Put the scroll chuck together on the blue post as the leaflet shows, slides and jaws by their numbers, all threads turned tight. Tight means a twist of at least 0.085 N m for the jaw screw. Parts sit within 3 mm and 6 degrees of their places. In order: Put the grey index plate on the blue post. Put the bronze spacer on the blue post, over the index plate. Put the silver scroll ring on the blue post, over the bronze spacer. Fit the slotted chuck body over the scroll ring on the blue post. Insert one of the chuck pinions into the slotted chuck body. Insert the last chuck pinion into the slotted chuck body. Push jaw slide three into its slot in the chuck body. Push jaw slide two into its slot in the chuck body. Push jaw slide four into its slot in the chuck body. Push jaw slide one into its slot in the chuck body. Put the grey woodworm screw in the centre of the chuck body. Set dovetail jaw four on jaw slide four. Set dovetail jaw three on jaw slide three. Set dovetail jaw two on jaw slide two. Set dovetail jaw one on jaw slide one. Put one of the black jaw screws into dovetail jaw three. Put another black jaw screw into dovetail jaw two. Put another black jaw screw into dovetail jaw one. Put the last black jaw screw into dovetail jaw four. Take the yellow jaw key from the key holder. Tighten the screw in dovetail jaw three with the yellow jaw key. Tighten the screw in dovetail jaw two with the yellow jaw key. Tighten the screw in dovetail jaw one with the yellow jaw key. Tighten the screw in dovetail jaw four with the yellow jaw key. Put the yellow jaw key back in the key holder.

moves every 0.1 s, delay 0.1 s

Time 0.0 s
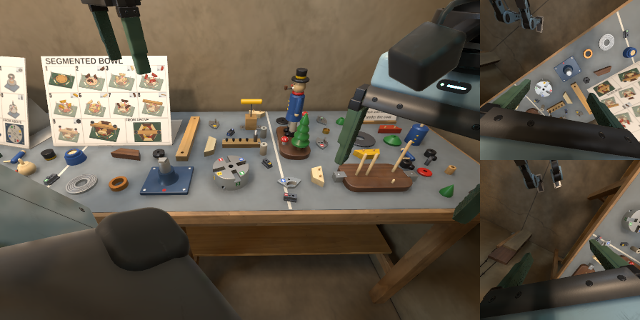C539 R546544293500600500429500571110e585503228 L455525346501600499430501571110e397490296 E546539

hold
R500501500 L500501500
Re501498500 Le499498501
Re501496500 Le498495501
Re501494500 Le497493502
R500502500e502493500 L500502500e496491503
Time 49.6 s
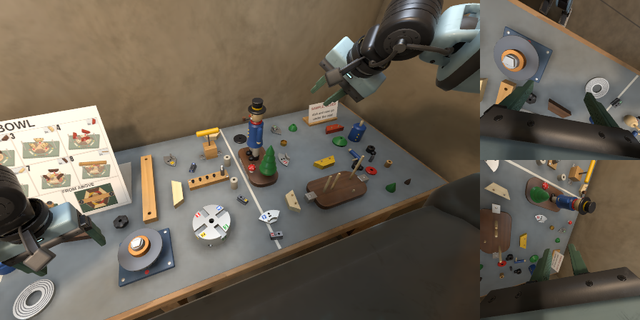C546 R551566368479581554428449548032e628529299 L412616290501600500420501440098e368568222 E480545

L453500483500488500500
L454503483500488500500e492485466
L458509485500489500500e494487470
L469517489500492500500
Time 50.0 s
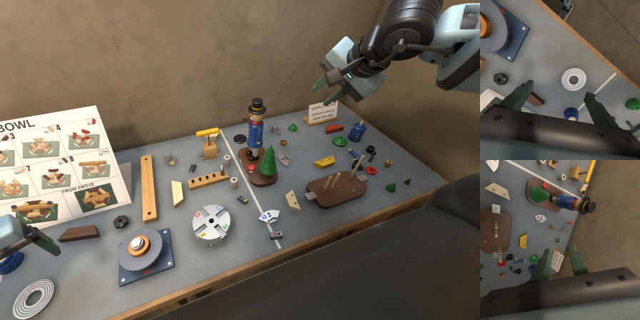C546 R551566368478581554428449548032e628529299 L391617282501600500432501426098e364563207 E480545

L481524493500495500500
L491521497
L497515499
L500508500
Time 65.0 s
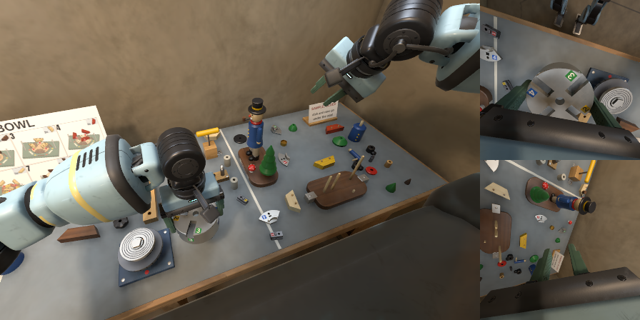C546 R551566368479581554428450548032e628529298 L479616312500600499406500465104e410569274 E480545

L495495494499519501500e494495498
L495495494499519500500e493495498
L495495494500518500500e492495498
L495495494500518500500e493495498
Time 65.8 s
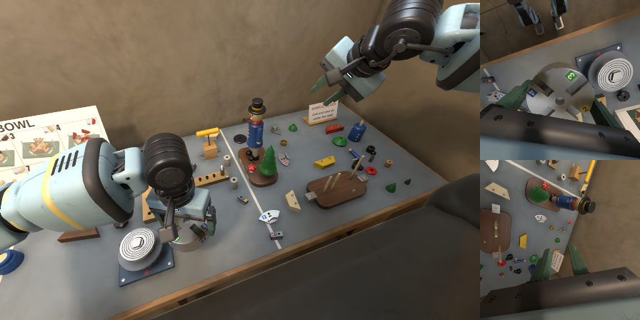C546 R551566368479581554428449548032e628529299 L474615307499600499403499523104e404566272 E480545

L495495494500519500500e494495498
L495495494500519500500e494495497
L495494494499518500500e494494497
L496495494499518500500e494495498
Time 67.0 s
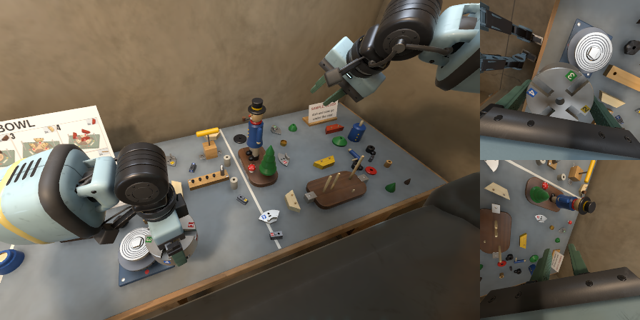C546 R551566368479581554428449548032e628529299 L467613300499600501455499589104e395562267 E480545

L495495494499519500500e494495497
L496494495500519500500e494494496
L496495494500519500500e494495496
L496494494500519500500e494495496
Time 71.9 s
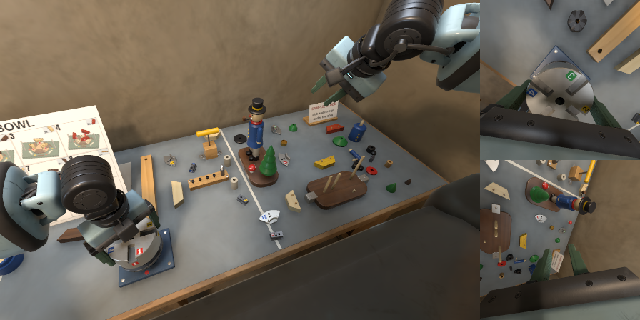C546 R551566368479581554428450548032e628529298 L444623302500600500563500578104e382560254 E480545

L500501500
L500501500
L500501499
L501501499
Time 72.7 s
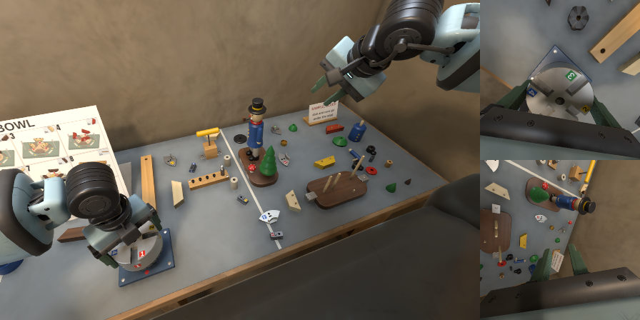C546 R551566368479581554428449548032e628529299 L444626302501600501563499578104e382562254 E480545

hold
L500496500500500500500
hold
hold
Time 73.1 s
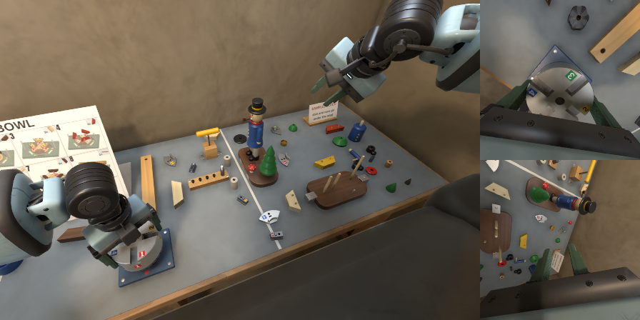C546 R551566368479582554428450548032e628529298 L444626302501600500563499578104e382562253 E480545

hold
L500500500500500500510
hold
L500500500
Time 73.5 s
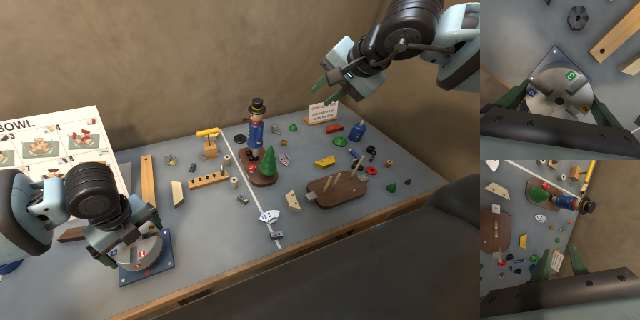C546 R551566368479581554428449548032e628529299 L444626302501600501563499578110e382562253 E480545

hold
hold
hold
R512508503498504499497 L500488499500500501500
R526517506495509498500 L500475499
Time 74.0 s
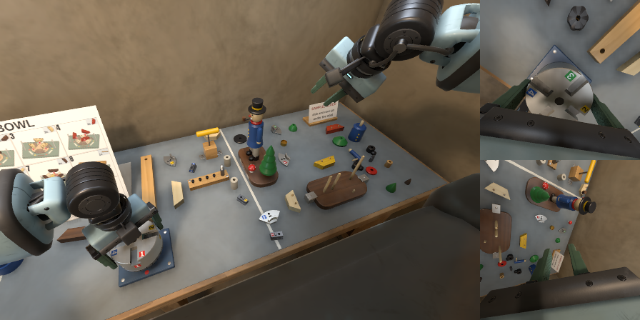C546 R551566368479582554428450548032e628530298 L444625302501600500563500578110e382562254 E480545

R537525508492514498500 L494464500502500501500
R542530510491516498500 L484458499504500502500
R544532510491516498500 L471460498506500503500
R544531509491516499500 L462466497509500504460
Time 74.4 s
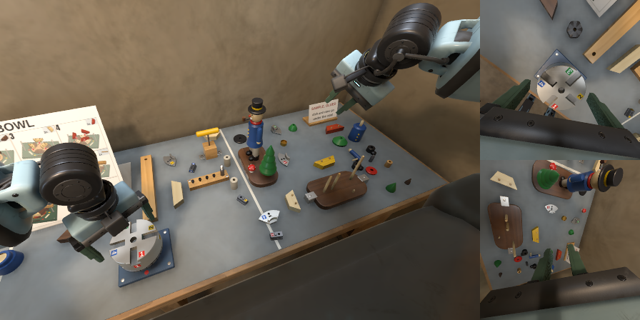C546 R570580373494589545441460570029e630535297 L436607302497600506563497577110e377553249 E480545

R543531509490517500500 L458469497510500504460
R543531509490517500500 L457469498510500504460
R543531509491516500500 L457469498510500504460e482484461
R543531509491516501500 L458469498510500504460e485485461
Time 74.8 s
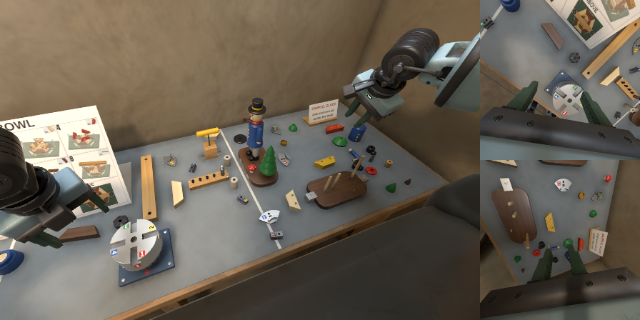C546 R586591376503594534458471586029e631538296 L420596301492598520563490577068e368547232 E480545

R543531509491517502500 L458468498511500504472
R542530510491517502500 L458468498511500504500
R542531509491516503500 L457469498510500504500
R541531509491516504500 L457468498510500504500
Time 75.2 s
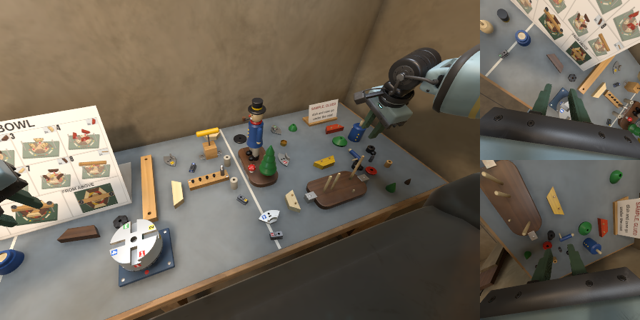C546 R605605380506598518482483597029e629540300 L401582300486593535564482574033e363543215 E480545

R541531510491516504500 L457468498511500504500
R539529510492516504500 L458469498511500504500
R535527509494514504500 L463473499509500504500
R528525507495511503500 L469480499507500504500
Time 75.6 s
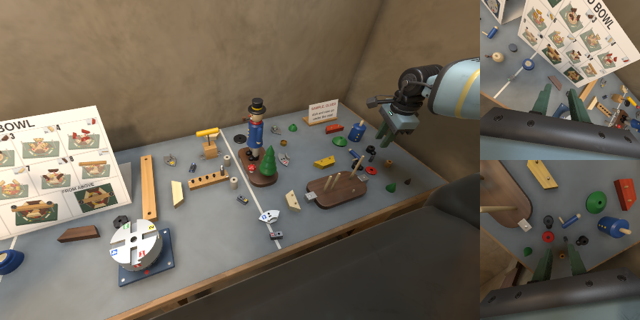C546 R622618385503600504506496600029e621544309 L383568298481585549566475571033e363542201 E480545

R518521505497507502500 L480493499505500502500
R508516502499503501500 L490504499503500501500
R503508500
L500502500
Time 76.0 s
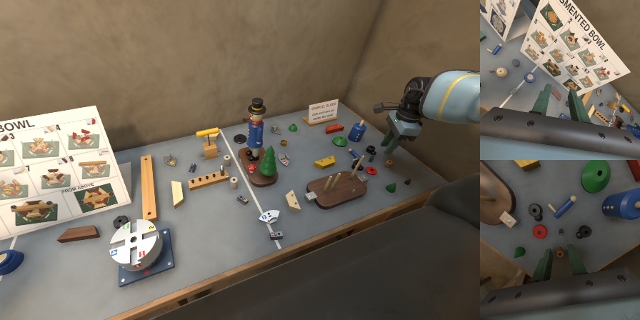C546 R628627386500600500515500599029e615549314 L375566298478581554567472569033e363543196 E480545

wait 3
R500500500
hold
hold
R493510504
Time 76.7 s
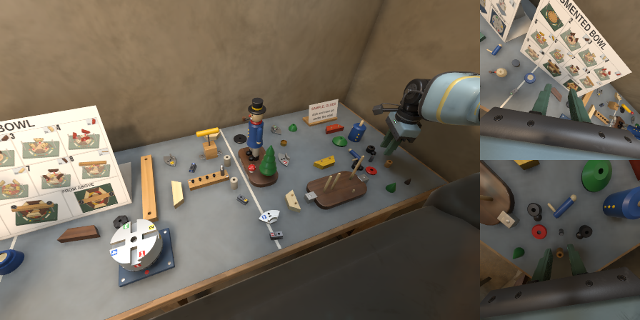C546 R629627386500600500515500599029e615549314 L375566298478581554567472569033e363543197 E480545

R488520508
R488525508
R493524505
R497519502
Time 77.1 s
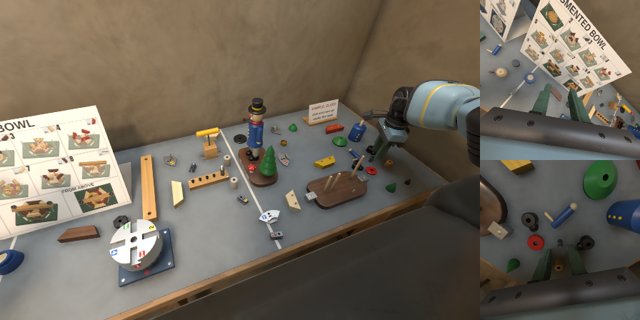C546 R624636389500600500515500599029e609555318 L375566298478581554567472569033e363543197 E480545

R499513500
R500507500
hold
R500500500
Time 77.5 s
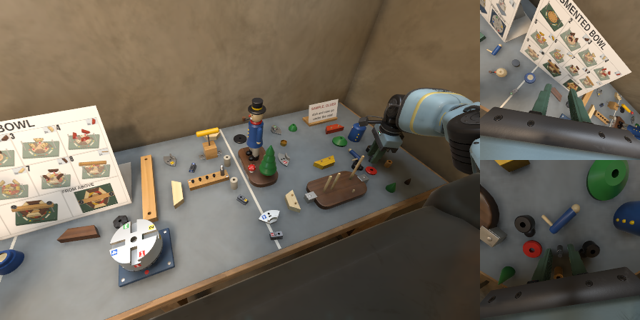C546 R624640389500600500515500599029e607558319 L375566298478581554567472569033e363543197 E480545

hold
R500500500500501500470
R500500500
hold
hold
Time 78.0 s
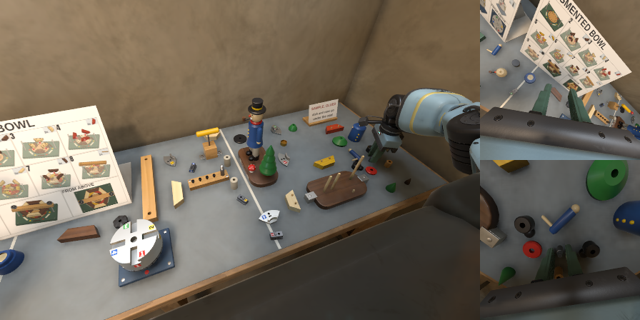C546 R624640389500600500516500599010e607558319 L375566298478581554567472569033e363543197 E480545

hold
hold
R500484500
R498468499500501499500
R488462495499508496500
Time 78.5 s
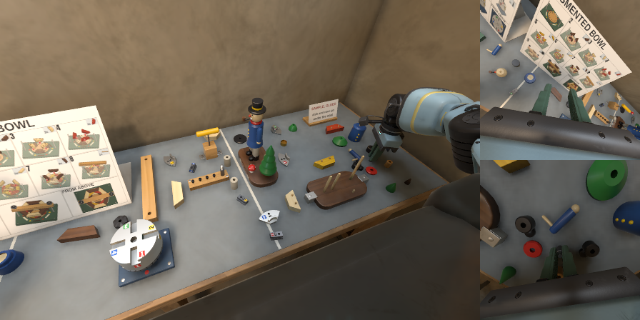C546 R624635389501600500516500599010e611553317 L375566298478581554567472569033e363543197 E480545

R476464490497516493500 L500500499500499500497
R466471487496523490500e507479495 L503500503499494499500
R458479484494528488500 L508500506498487499500
R453485482492531488500 L515500510496479498500e501492538
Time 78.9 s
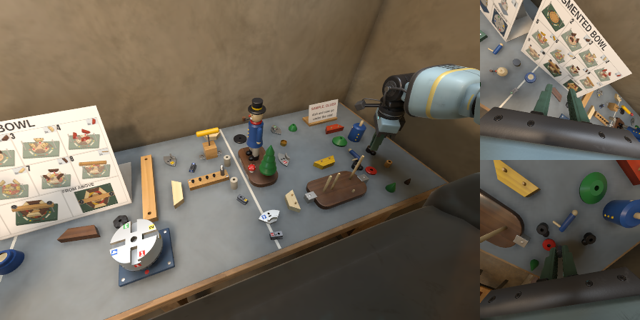C546 R613622384512599495541500591010e614543315 L376566299475582552562472573030e363542202 E480545

R450485481491533488500e478495516 L520499513495471498500e505488553
R448484479489534489500 L524498514495467497500
R446485478487534490500 L526498514496465496500
R444482478486534492500 L526498514497464495500e520479555
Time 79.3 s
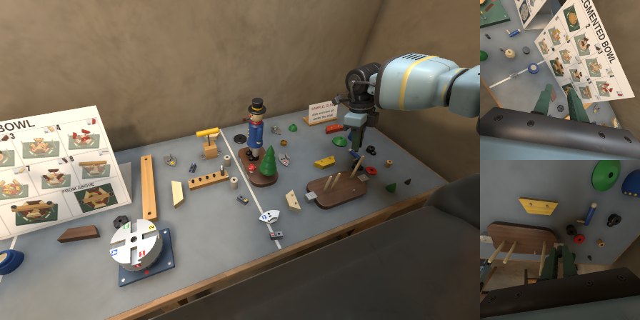C546 R591615375522594473579499561010e603541322 L386566304461586532524476594030e366537226 E480545

R443483477485534494500 L527499513497465494500e523469546
R443483478484535496500e468501514 L528497513498465494500e526466540
R442483478484535498500e473502511 L529498514499465494500e529468536
R440481480484534500500e482504506 L529497514500465494500e530469531
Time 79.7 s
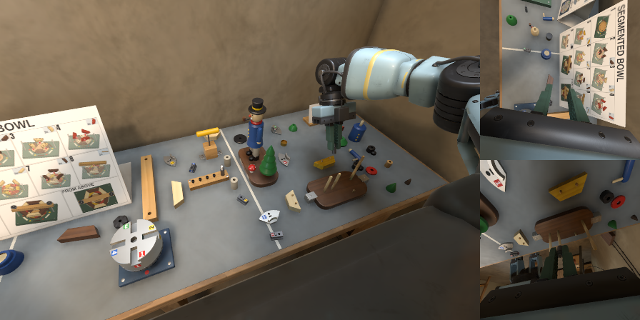C546 R567607365509583445599499515010e590541327 L398565310459591507471480594030e377524244 E480545

R440481480484534502500e491505503 L529497514501465493500e531470527
R440483481484535504500e501505500 L530499515501464493500e532473524
R439481483485535507500e511503497 L530497516503464494500e532476522
R438481484485535509500e518503494 L530498517504465495500e528487520
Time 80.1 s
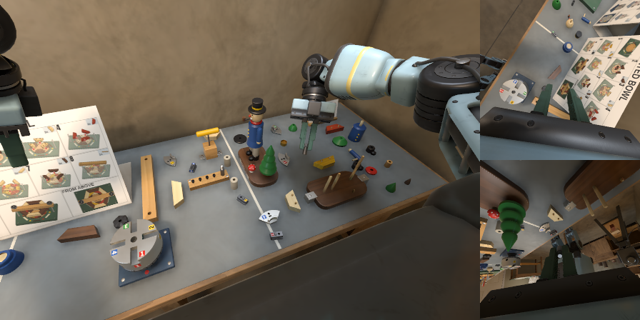C546 R542599357475569432594499465010e590542328 L411564316469594487426485565030e391512256 E480545

R438481485486535510500e524503491 L531498517504466495500e523498520
R439479487488535512500e528502488 L531497518505466495500e520501518
R440480488489535513500 L531498518505465495500e519502516
R442480490491535514500 L530498518506466496500e518500513
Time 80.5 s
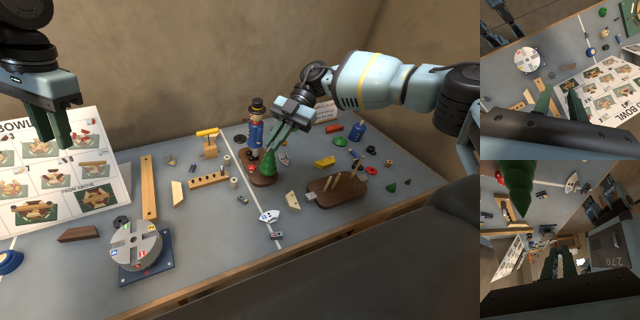C546 R515591350435550443565499424010e600543323 L425564324485597481402488519030e401511264 E480545

R444481492493534514500 L529499518506468497500
R447481493495532514500 L527498517506469498500
R451483494497530514500 L525499517506470499500
R454484495498530514500 L524498517506470499500
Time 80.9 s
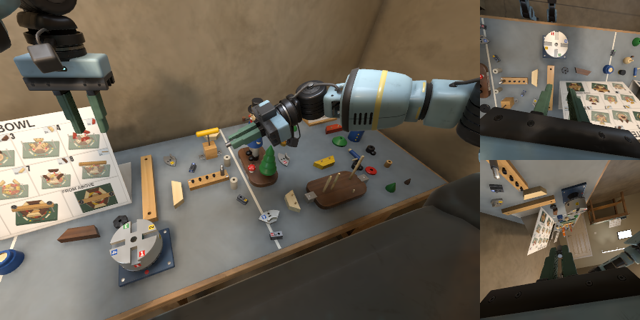C546 R491583345407530477524499403010e606547320 L437563332497599485405492470030e407512269 E480545

R456484495500530514500 L524498517506471500500e516496507
R458485495501529513500 L524498517506471500500
R462487495502527512500 L525498518506470501500
R466488497503525511500 L526497518506469502500
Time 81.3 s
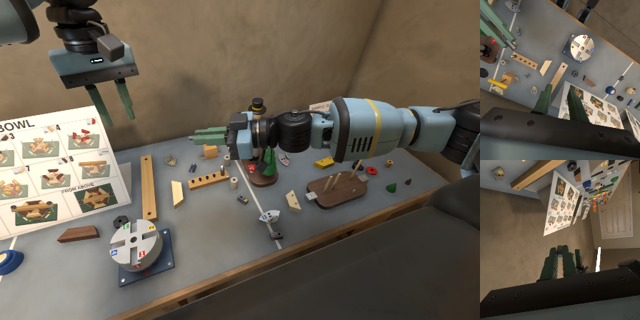C546 R470575341403509521479500402010e600564321 L449562339502600494431497427030e415510272 E480545

R476496499502519508500 L523502516505472502500
R488506500501511505500 L517508513504477502500
R496509501501506502500 L510513508503486501500
R499505501 L505515504501494500500
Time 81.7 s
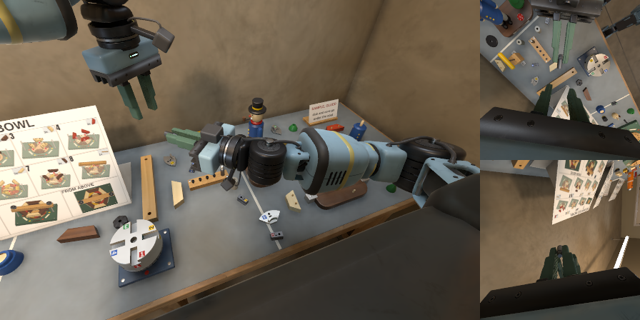C546 R463576340408501538462499408010e591579320 L457564345500600499458499409030e422511275 E480545

L501511501
L499505500
hold
hold
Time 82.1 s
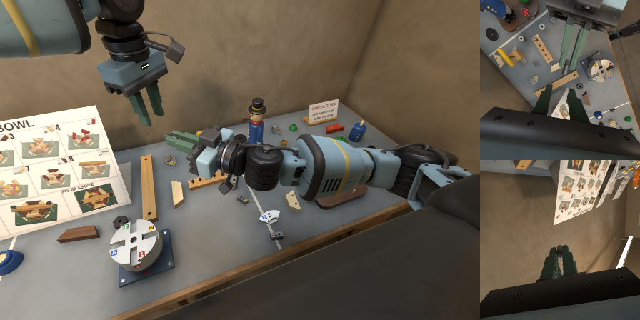C546 R463576340408501540460500408010e591579320 L457568345500600500461500408030e422512275 E480545

hold
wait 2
L507508496
L513516492501501500500
L513519492
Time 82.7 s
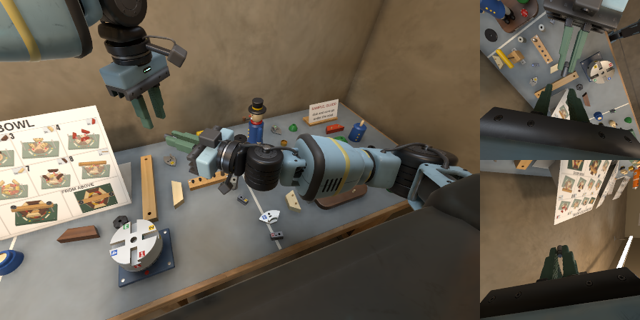C546 R463576340408501540460500408010e590579320 L460571344500600500460500408030e421513275 E480545

L508516495
L504514498
L501512499
hold
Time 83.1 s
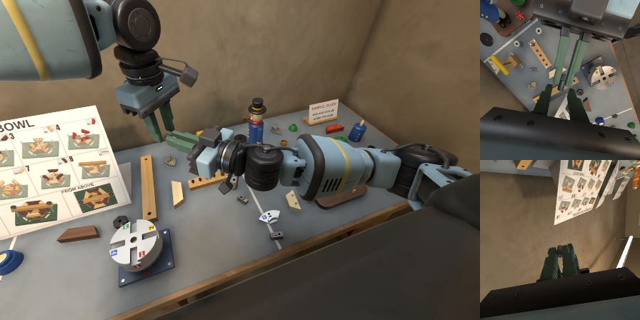C546 R463576340408501540460500408010e590579320 L462577342500600501460501408030e420515276 E480545

L500502500
hold
hold
L500500500500500500470
hold
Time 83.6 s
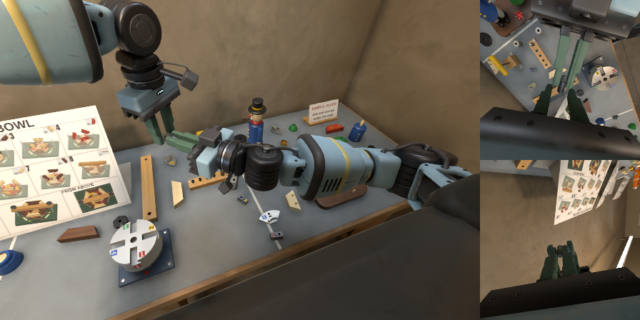C546 R463576340408501540460500408010e590579320 L462578342500600501460501409021e420515276 E480545

hold
hold
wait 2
R500500500500500500518
hold
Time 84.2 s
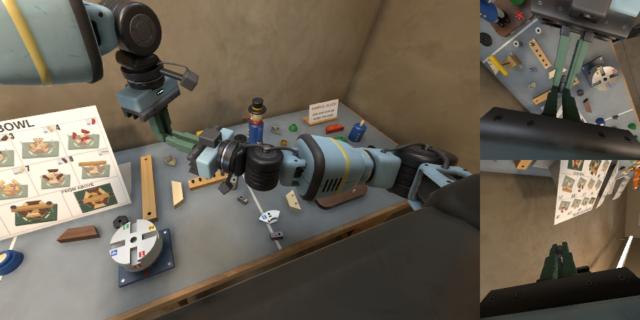C546 R463576340408501540460500408010e590579320 L462578342500600501460501409010e420515276 E480545

hold
hold
hold
hold
R514499500500500497500e513485500 L488500505e499500499
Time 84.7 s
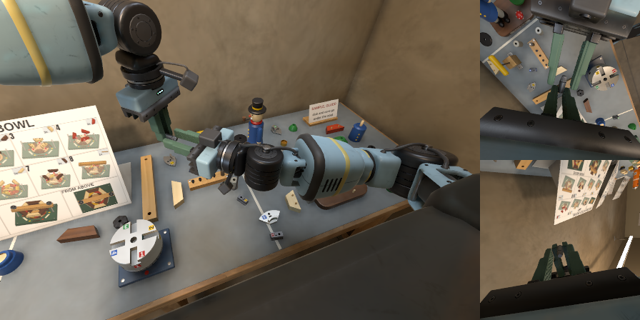C546 R463576340408501540460500408028e590579320 L462578342500600501460501408010e420515276 E480545

R528498501499501493500 L477502508500503500500e495502499
R539495507498503488500 L480507501500515500500
R543495512497504484500 L490514490499527501500
R545493515497505482500 L496516485500533501500
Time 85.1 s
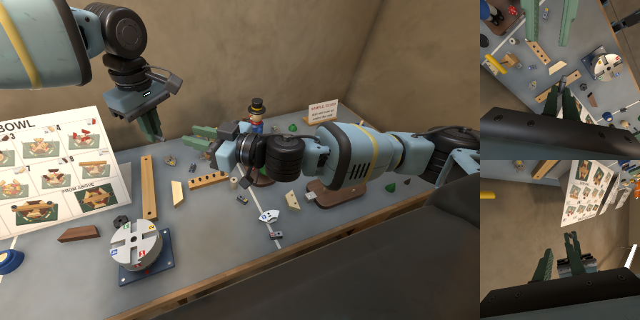C546 R478575344411516543457504410028e604563320 L455581343500600500441500419010e415517275 E480545

R546493515497505481500 L499516483500534500500e482505494
R546493515497505481500 L499516482499534500500e484505495
R547493516497505481500 L499516483499534500500e485506495
R547492516497505481500 L499516483499534500500e486507495
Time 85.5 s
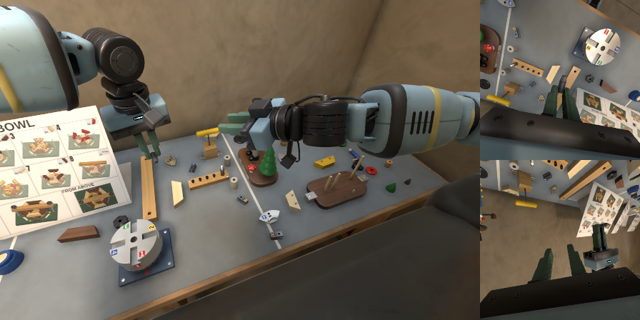C546 R499572350423541549452514413028e617543313 L454588335500600500409500459010e408520272 E480545

R547491516497505481500 L498515483500534500500e486508495
R548492516497505480500 L499517483500534500500e486509495
R548493516498505480500 L499521483499534500500e487511496
R548492515498505481500 L499531484499532500500e489516498
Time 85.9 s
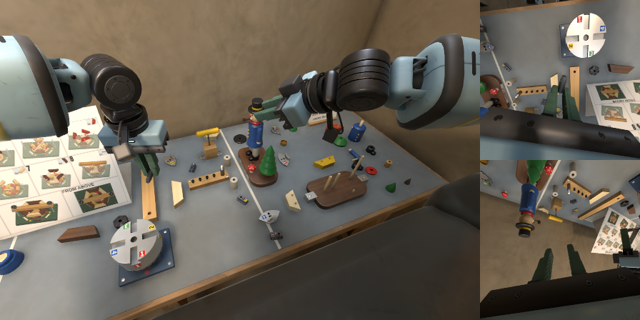C546 R519568357441562552451524416028e624536305 L454596328500600501400500509010e402524270 E480545

R548491516498505481500 L498542486499529500500e491522500
R549491516498506481500 L498550490500520500500e495526503
R548492516498506481500 L499552494500511500500e499527505
R544492515498505483500 L500546497500505500500e502525506
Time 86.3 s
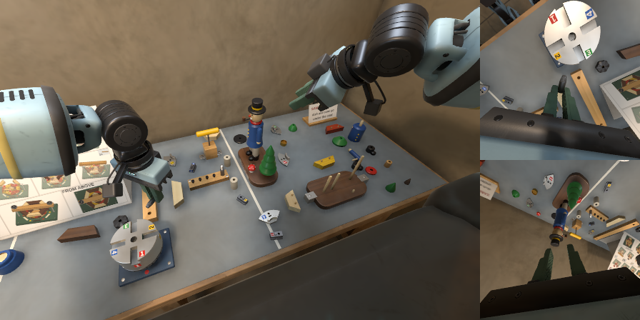C546 R542564365467578554454536419028e628534300 L453618323501600500408501540010e400534271 E480545

R537495512499504486500 L499536500e503520504
R524503508500503490500 L499525500e502514503
R511508505500502495500 L500516500e502509502
R504508503500501498500 L500509500e501505501
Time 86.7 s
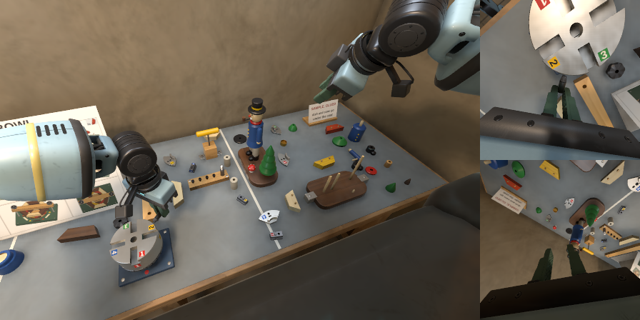C546 R551565368478581554455541420028e628534300 L453628323501600500409501541010e401541273 E480545

R501502501
hold
hold
hold
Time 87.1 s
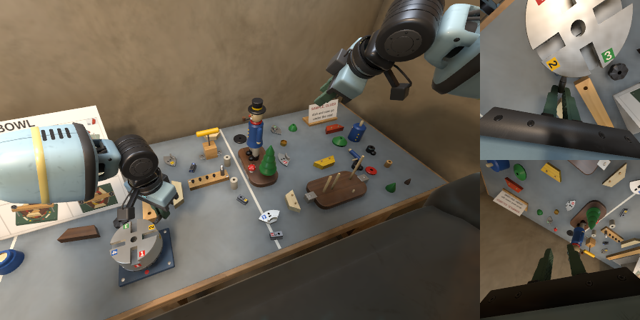C546 R551566368478581554455541420028e628534300 L453629323501600500409501540010e401542273 E480545

L500500500
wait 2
L500500498
L501501496500501500500
L501501495
L501501495500501500500
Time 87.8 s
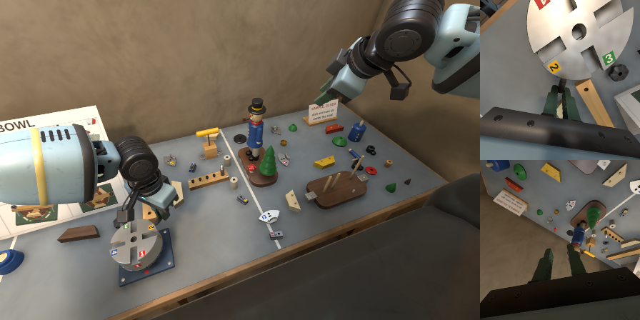C546 R551566368478581554455541421028e628534300 L454629322501600500409501541010e400542273 E480545

L500500495
L499500495
L498500495
L497501495
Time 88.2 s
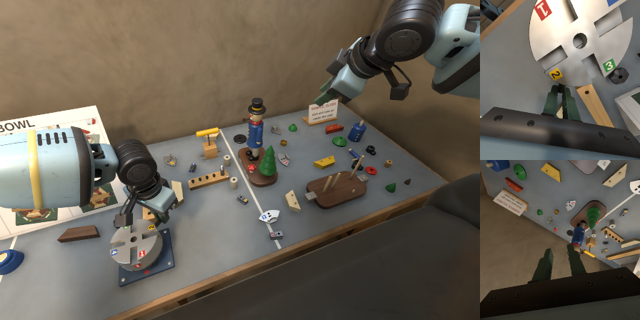C546 R551566368478581554455541421028e628534300 L453629320501600501409500542010e399541272 E480545

L497500495
L498500495
L498500494
L498500494
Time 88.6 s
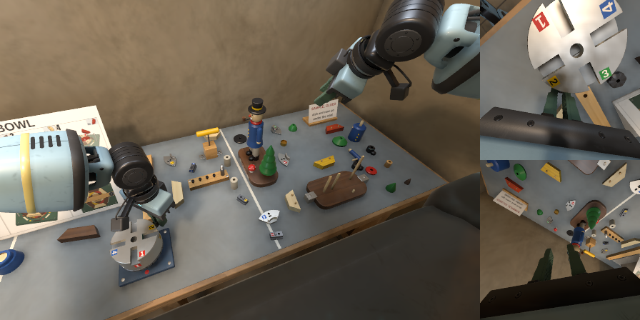C546 R551566368478581554455541421028e628534300 L452629318501600501409500542010e397541270 E480545

L498500495
L498500495
L499500496
hold
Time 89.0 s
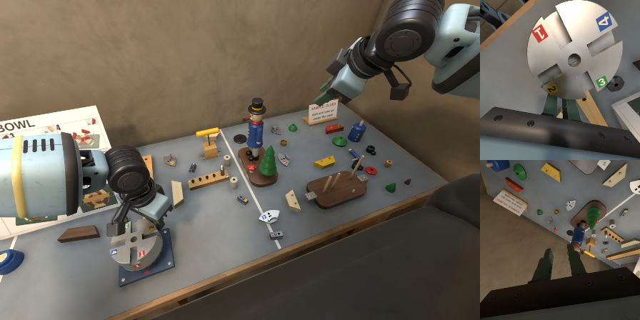C546 R551566368478581554455541421028e628534300 L451629316501600501409500542010e396541269 E480545

L500500499
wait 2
L500500500499500499510
hold
L500500500500500500500
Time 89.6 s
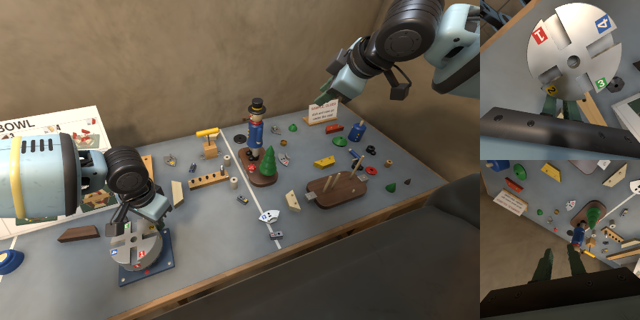C546 R551566368478581554455541421028e628534300 L451629316501600500409501542020e396541269 E480545

hold
hold
hold
hold
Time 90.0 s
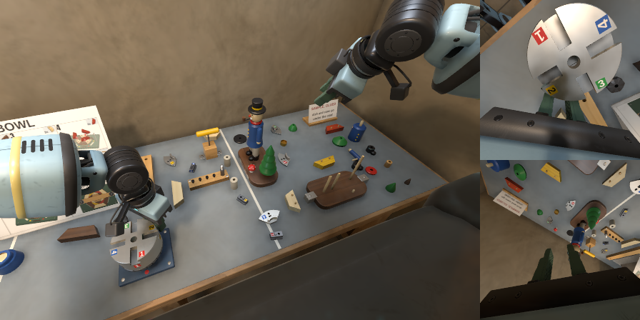C546 R551566368478581554455541421028e628534300 L451629316501600500409501542020e396541269 E480545

hold
hold
L501500506
L501500512
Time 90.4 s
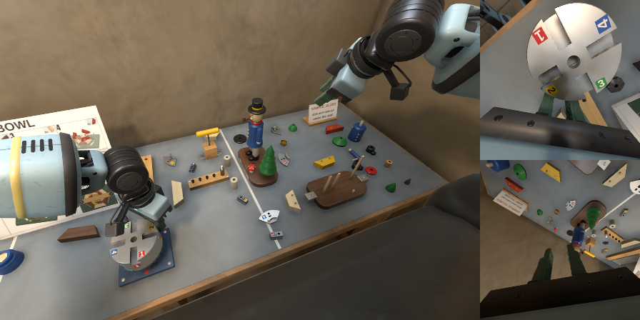C546 R551566368478581554455541421028e628534300 L451629317501600500409501542020e396541270 E480545

L496500510
L490500505
L491500500
L495500496
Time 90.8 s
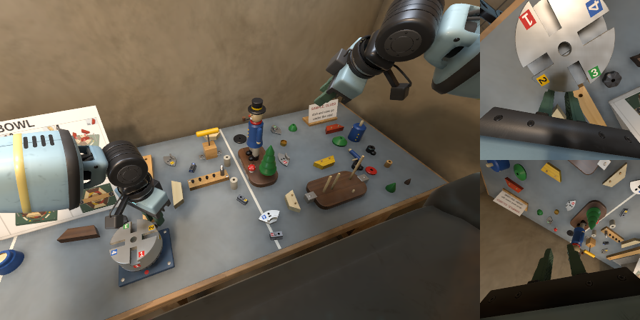C546 R551566368478581554455541421028e628534300 L449629319501600500409501542020e396542269 E480545

L497500494
L498500496
L499500498
hold
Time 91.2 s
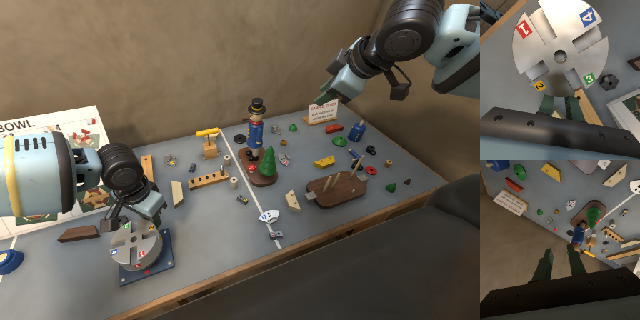C546 R551566368478581554455541420028e628534300 L448629318501600500409501542020e394541268 E480545

hold
L502489503e503491501
L503477506e503485501
L499463505500499500500e498479496
